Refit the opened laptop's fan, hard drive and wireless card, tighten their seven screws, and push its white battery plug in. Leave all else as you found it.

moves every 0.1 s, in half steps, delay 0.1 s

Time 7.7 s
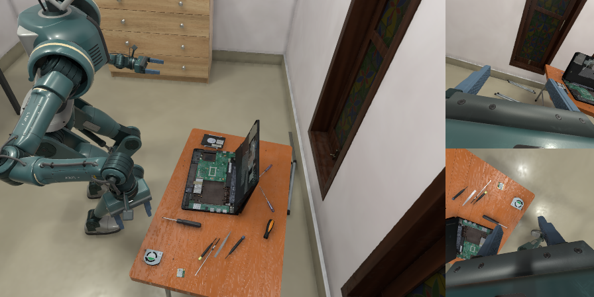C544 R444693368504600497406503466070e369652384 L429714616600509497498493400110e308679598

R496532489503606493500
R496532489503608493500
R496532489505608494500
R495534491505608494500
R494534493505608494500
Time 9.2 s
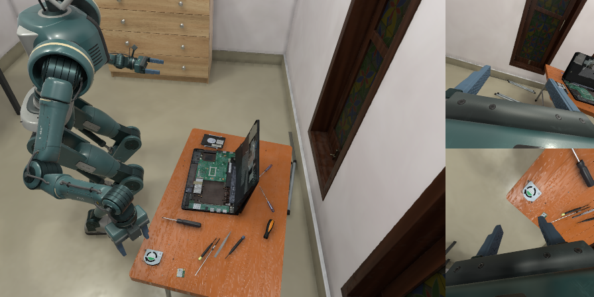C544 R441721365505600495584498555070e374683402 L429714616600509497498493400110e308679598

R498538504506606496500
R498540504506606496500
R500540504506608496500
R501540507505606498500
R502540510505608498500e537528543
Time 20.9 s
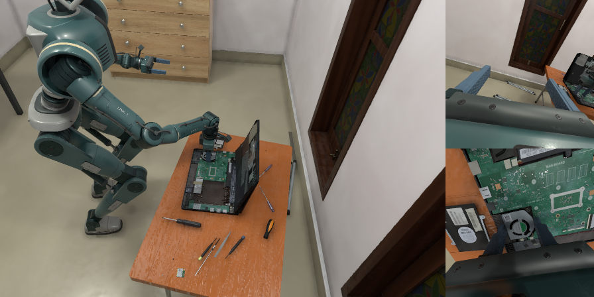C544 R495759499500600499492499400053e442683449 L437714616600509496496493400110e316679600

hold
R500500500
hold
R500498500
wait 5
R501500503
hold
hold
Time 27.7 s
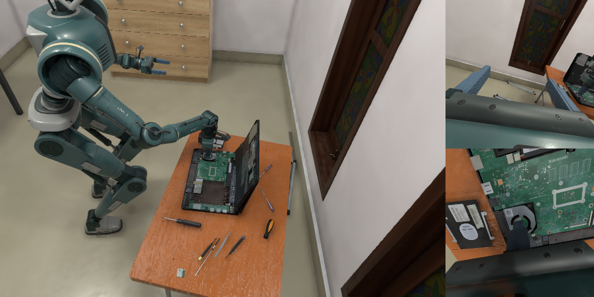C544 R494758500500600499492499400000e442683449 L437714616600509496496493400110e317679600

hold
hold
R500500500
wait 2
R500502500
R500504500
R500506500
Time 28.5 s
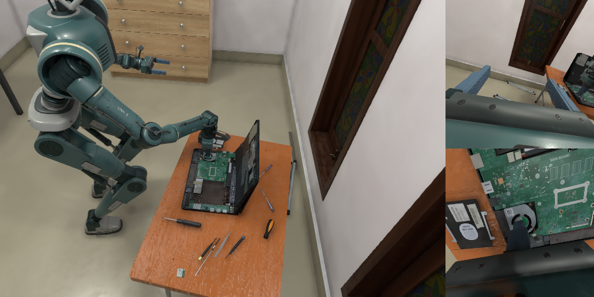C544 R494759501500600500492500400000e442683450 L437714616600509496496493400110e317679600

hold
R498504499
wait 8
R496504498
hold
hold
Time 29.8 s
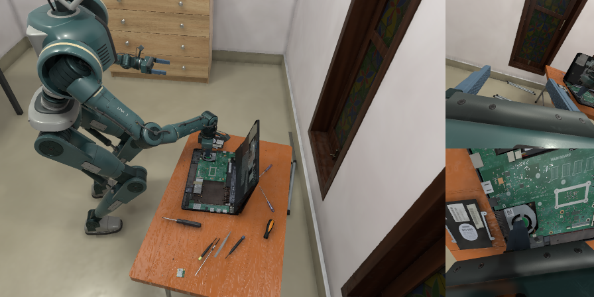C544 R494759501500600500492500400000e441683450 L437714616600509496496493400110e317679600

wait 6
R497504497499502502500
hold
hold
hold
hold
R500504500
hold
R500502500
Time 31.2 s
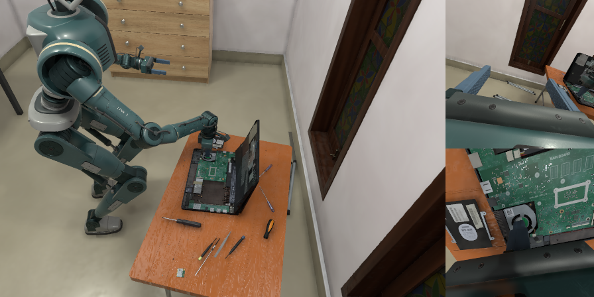C544 R494759501500600499491499400000e442683450 L437714616600509496496493400110e317679600

R500500500
R500496500
R500490500500500500540
R500482500500500500540
R500474500500500500540
R501472498500500500540
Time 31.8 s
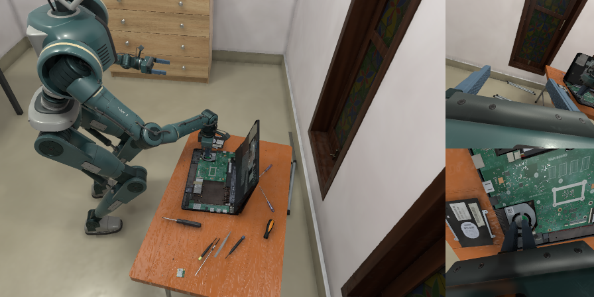C544 R494755501500600499491499400019e442683448 L437714616600509496496493400110e317679600

R503474499500500500540
R500484500500500500532
R499492502
hold
hold
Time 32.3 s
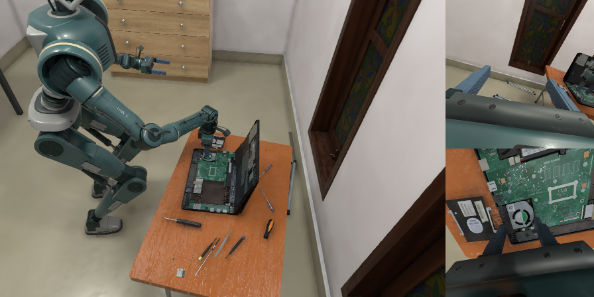C544 R494752501500600499491499400060e442682447 L437714616600509496496493400110e317679600

hold
R502490501
R504476502502498496500
R516464503501496483500
R531460503501494465534
R553460509501488439500
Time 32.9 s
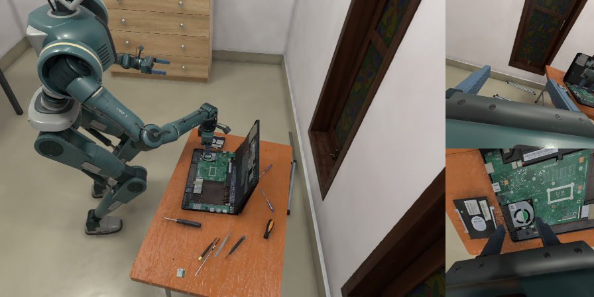C544 R496746501508600500493501400060e442681443 L437714616600509496496493400110e317679600

R570462515504480420500
R572460524505468408500
R566454533506458406500
R551450543504446409500
R537448550500438414500
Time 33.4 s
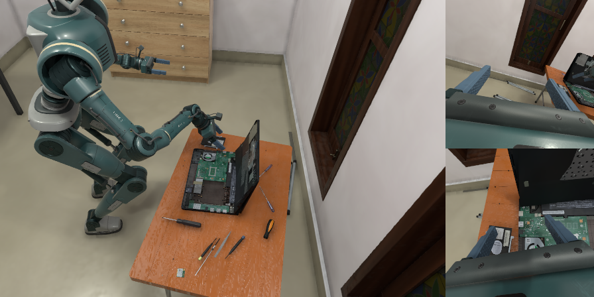C544 R513735507572568516521501402094e436683432 L437714616600509496496493400110e317679600

R515454553495432425500e469518477
R499460555489430433500e454534490
R485472552485428442500e442546506
R473484549479426451500e436550524
R466498540471426458500e452538533
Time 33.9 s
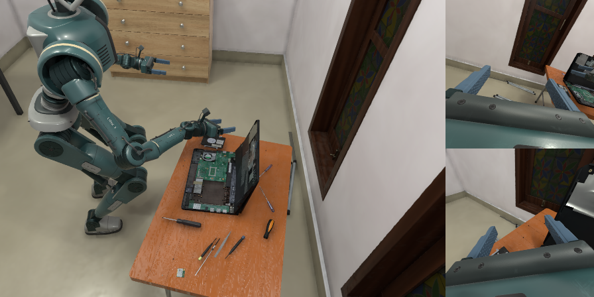C544 R514724521575523562566467433094e424692431 L437714616600509496496493400110e316679600

R457510537463422461500e495510520
R447520533455416464500e541476501
R446532522444414468500e573450489
R447544504435418474500e583436492
R454554485425424481500e586430500
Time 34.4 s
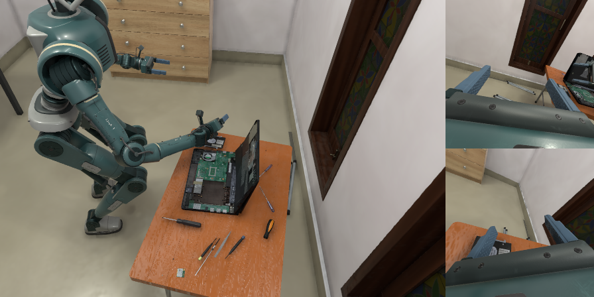C544 R502729529525538589572431509094e434686433 L437714616600509496496493400110e316679600

R462558467417432484500
R475556449410442485500
R486550439407452486500
R498538433409462487500
R504528434418472487500
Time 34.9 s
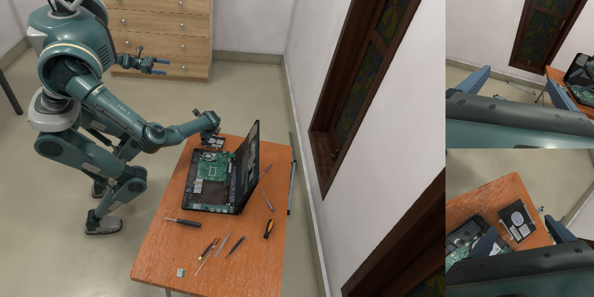C544 R494744517496592540537464586094e452669441 L437714616600509496496493400110e316679600

R506516448439480490500
R504510467459488494500
R500504485479494497500
hold
hold
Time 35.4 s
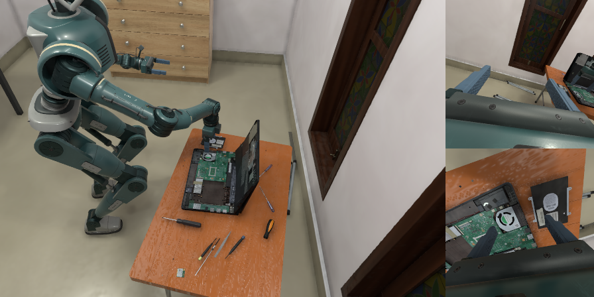C544 R496747507500600499523500597094e456665448 L437714616600509496496493400110e316679600

hold
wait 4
B501501500
B504506502
B509514505
B514522508
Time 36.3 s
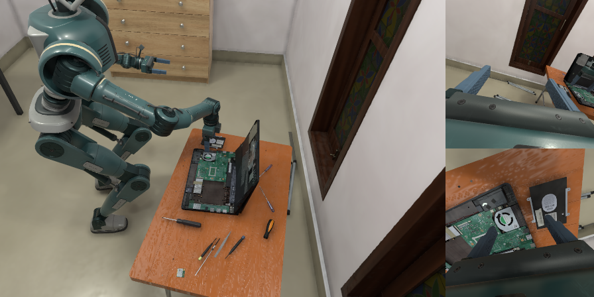C544 R497747511500600500523500597094e457665452 L437714619600509496497493400110e317679603

B518527510
B518526510
B514521508
R500500500 B508512504
hold
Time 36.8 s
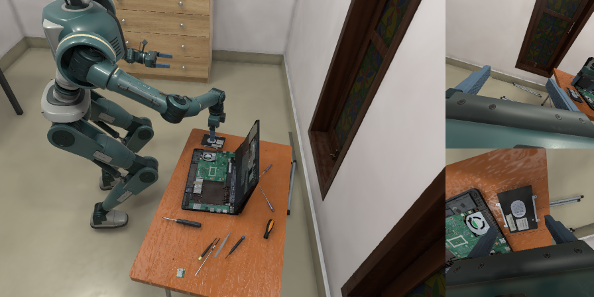C544 R502747528500600500520500598094e464665467 L439715635600509499500492400110e319679614

hold
hold
hold
hold
hold
R498512499
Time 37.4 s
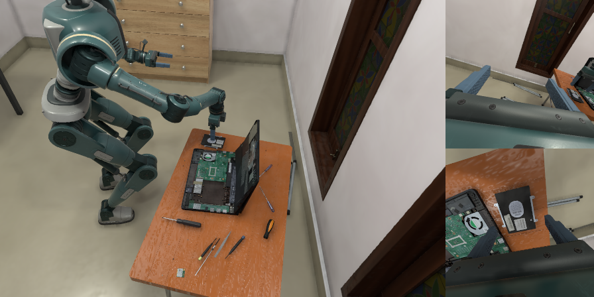C544 R502747527500600500520500598094e464665467 L439714634600509499500493400110e319679614

R495526498
R493544497499500497500
R493552497
R493552497
R495544498
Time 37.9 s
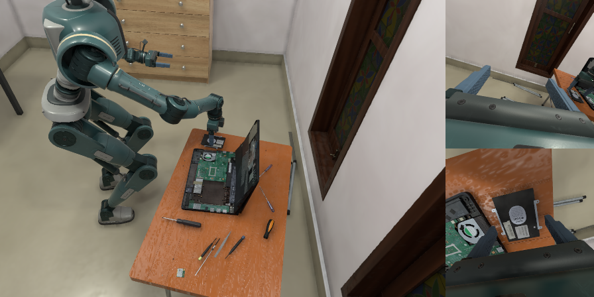C544 R500758527501600499520500598094e462670470 L439714634600509499500493400110e319679614

R498530499
R501520498
R500510500
R500506500
hold
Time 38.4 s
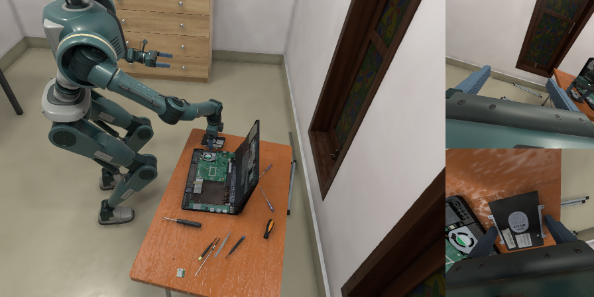C544 R500762527501600500520500598094e460672472 L439714634600508499500493400110e319679614

hold
R500498500
R500492500500500500474
R500490500
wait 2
R500500500
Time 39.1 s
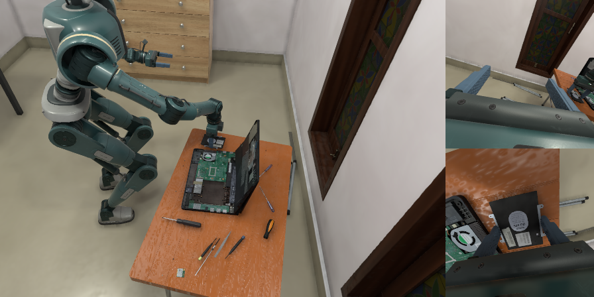C544 R500761527501600500520500598078e461671471 L439714634600509499500493400110e319679614

hold
R500500500
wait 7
R500496500
R500490500
R502478501
R501468498500502500500
R502460481500510500500
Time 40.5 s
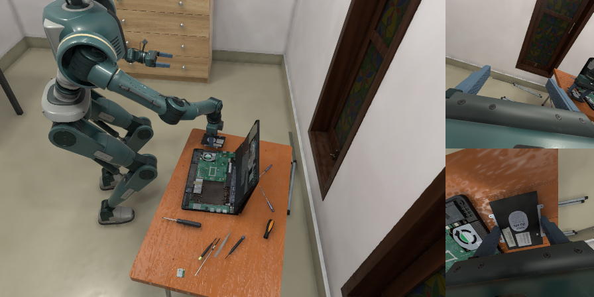C544 R500758527502600500520500598078e462669469 L439714634600509499500493400110e319679614

R502460461500520500500
R506472428501538503500
R509486399500552504500
R509500374500564504500
R506504362501572503500
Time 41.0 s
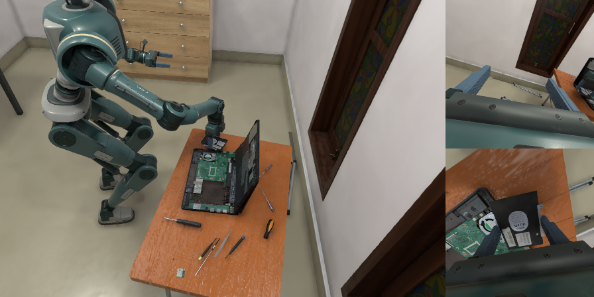C544 R501751509500600500549500587078e460665450 L439714634600509499500493400110e319679614

R505506355499576502500
R505504355499576502500
R503502358500576500500
R501500358498574499500
R499498368498568499500
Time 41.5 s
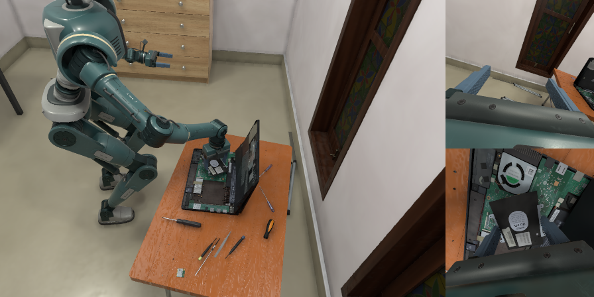C544 R502752472499600501593501536078e450661428 L439714634600509499500493400110e319679614

R499498381498562499500
R499496411499548497500
R499498440499530497500
R502498472498514499500
R500500491
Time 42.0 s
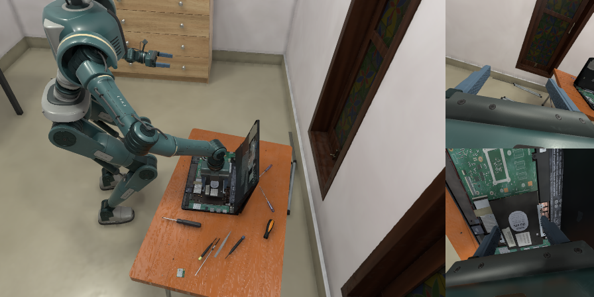C544 R502752448500600500600500493078e444658419 L439714634600509499500493400110e319679614

hold
hold
R499504502
R497510501
R495518502
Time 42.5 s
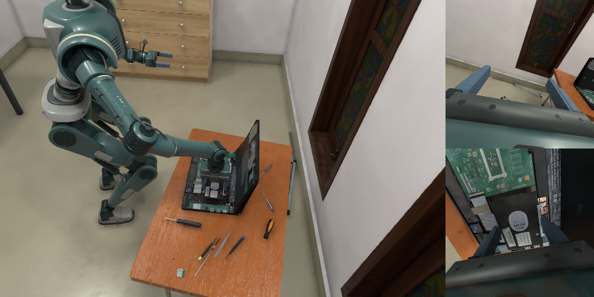C544 R502753448500600500600500492078e444658420 L439714634600509499500493400110e319679614

R495522502
R495524502
R497520501
R498516499
R500512500
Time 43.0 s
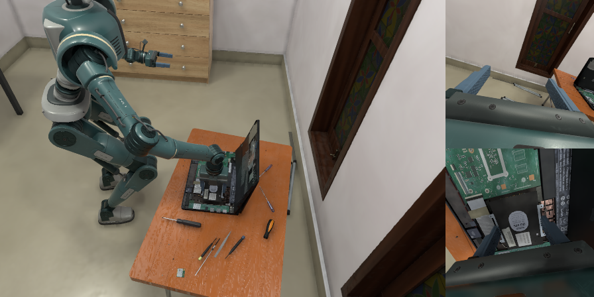C544 R501758448500600500600500493078e444661421 L439714634600509499500493400110e319679614

R500508500
R500504500
hold
hold
hold
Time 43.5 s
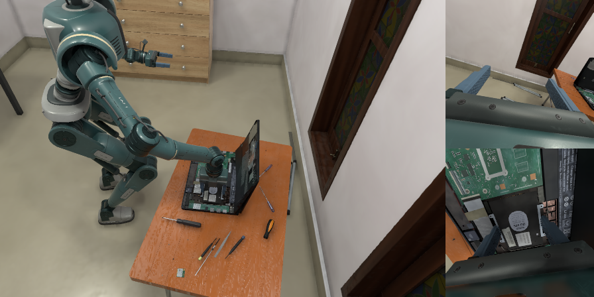C544 R501760448500600500600500493078e444662422 L439714634600509499500493400110e319679614

hold
hold
R503498499
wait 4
R497500501
hold
hold
hold
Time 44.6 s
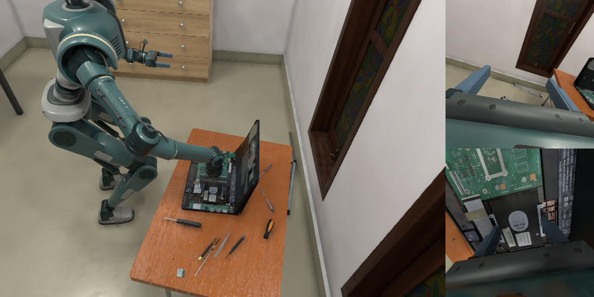C544 R501760448500600500600500493078e444662422 L439714634600509499500493400110e319679614

hold
R500498500
hold
hold
hold
hold
R502498501
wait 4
R498502499
hold
hold
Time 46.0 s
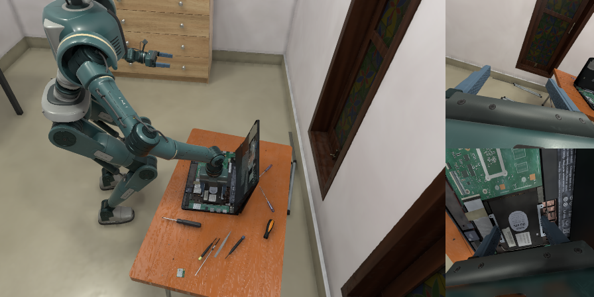C544 R501760448500600500600500493078e444662422 L439714634600509499500493400110e319679614

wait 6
R503498499
hold
hold
hold
hold
hold
R499498502
hold
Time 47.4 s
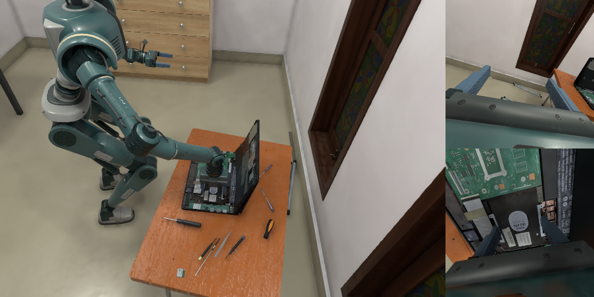C544 R501760448500600500600500493078e444662422 L439714634600509499500493400110e319679614

hold
R499498497
hold
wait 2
R501498503
hold
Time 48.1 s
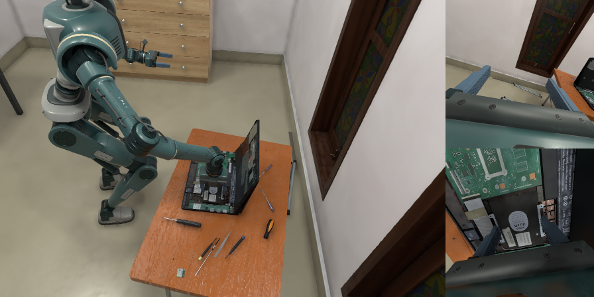C544 R501759448500600500600500493078e444661422 L439714634600509499500493400110e319679614

hold
R500498500
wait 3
R498498499
hold
R500498500
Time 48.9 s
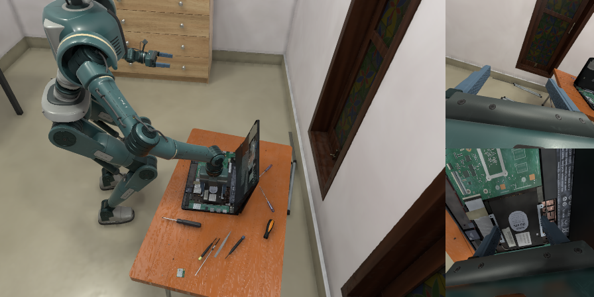C544 R501759448500600500600500493078e444661422 L439714634600509499500493400110e319679614

hold
hold
R500502500
hold
R500502500
hold
R500500500
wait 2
R500500500 L500502500
R500504500 L500504500
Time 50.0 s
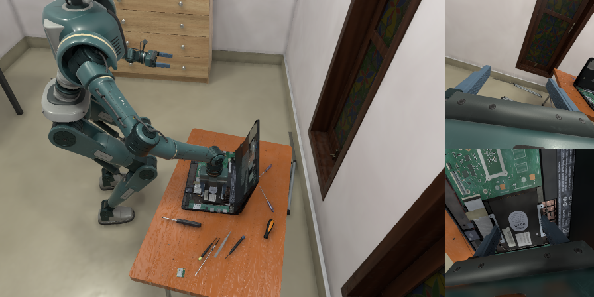C544 R501759448500600500600500493078e444661422 L439714634600509499500493400110e319679614

R500506500e498506499 L500506500e500506500
hold
L500500500
hold
hold
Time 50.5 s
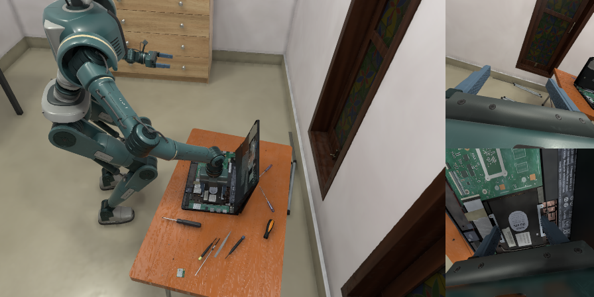C544 R501760448500600500600500493078e444662422 L439715634600509499500493400110e319680614

R500500500498500499510
R500500500498500499504
hold
hold
hold
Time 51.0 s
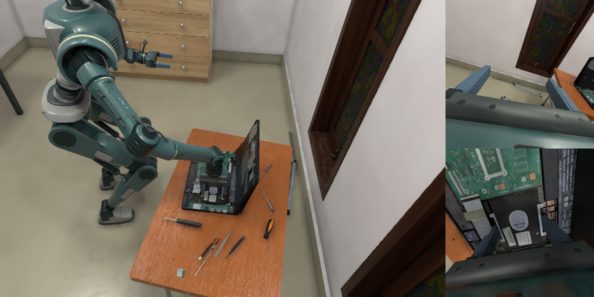C544 R501760448500600499600500493082e444662422 L439715634600509499500493400110e319680614

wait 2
R500498500
R500494500
R500486500
R500478500
R500476500
R500476500
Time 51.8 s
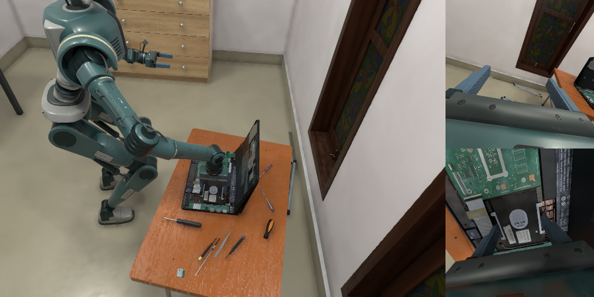C544 R501756448500600499600500493082e443660420 L439715634600509499500493400110e319680614

R500484500
R500492500
hold
hold
R500504500500500500482
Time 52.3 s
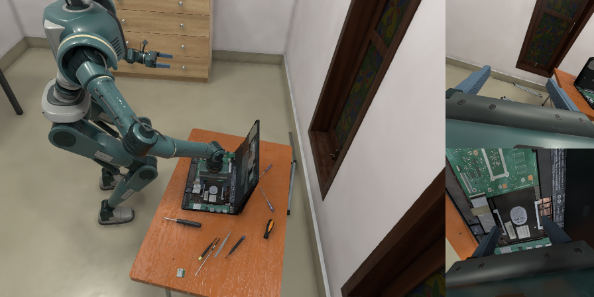C544 R501754448500600499600500492082e443659419 L439715634600509499500493400110e319680614

R500508500
R498516499
R499520497
R500520500
R500516500
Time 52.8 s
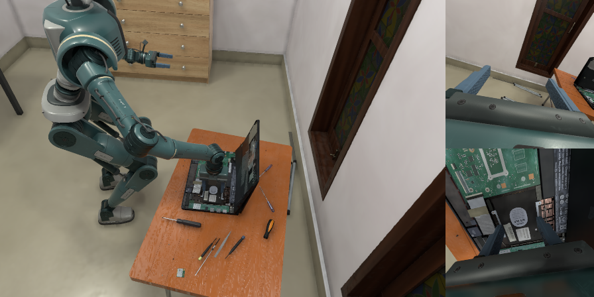C544 R501757448500600499600500492064e444661421 L439715634600509499500493400110e319680614

R500512500
R501510498
R500506500
R500504500
hold
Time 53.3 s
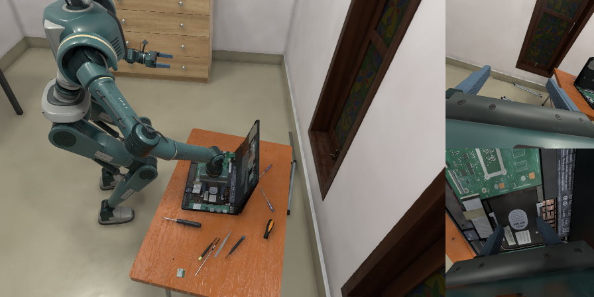C544 R501760448500600499600500492064e444662422 L439715634600509499500493400110e319680614

hold
hold
hold
hold
hold
hold
R498502499
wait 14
R498502499
hold
hold
hold
hold
hold
R496502498
hold
hold
hold
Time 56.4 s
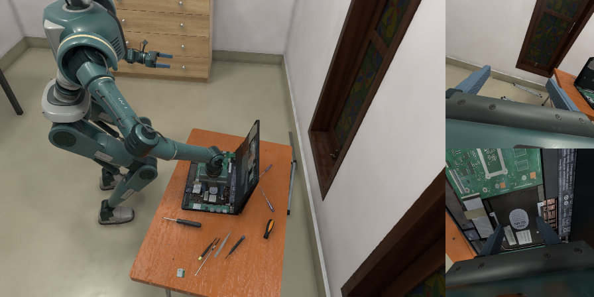C544 R501759448500600499600500492064e444662421 L439715634600509499500493400110e319680614

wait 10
R501500498
R500496500500500500526
hold
R502494501
hold
hold
hold
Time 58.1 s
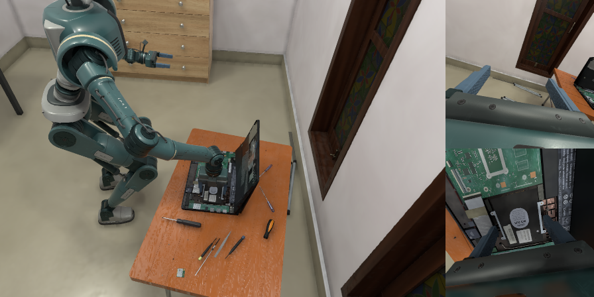C544 R501759448500600499600500492090e443661421 L439715634600509499500493400110e319680614

hold
R500502500
R500504500
R500506500
R500506500
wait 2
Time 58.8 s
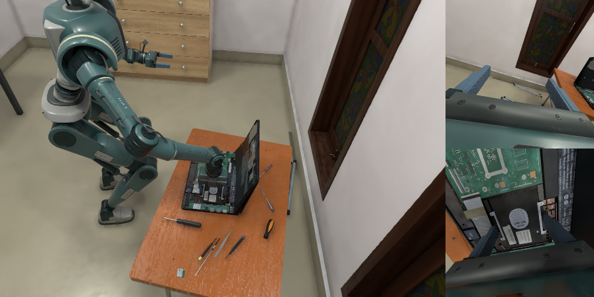C544 R501759447500600499600500492090e444662421 L439715634600509499500493400110e319680614

hold
R500502500500500500494
hold
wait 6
R500502500501500498497
hold
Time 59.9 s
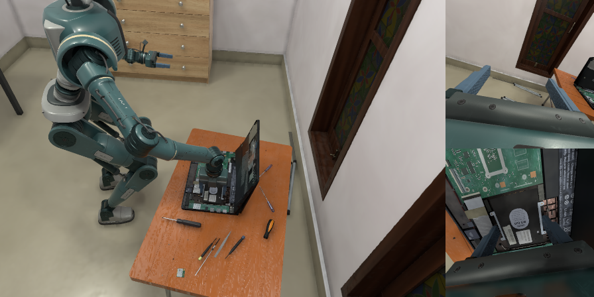C544 R500759447500600500600500492081e444662421 L439715634600509499500493400110e319680614

R500502500
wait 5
R500490500
R500476500
R501456498
R499444497500506500500
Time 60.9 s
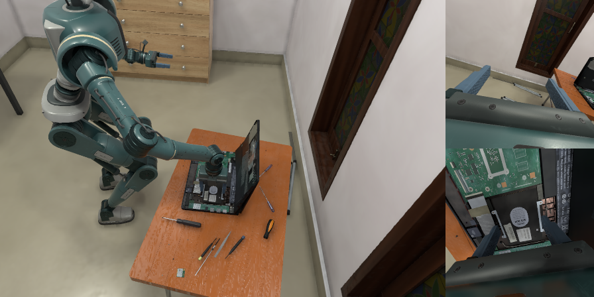C544 R500755447500600500600500492081e443659419 L439715634600509499500493400110e319680614

R498446490504520500500
R495458478507538499460
R488482455511562501460
R478502433511582501460
R467514408510592502465
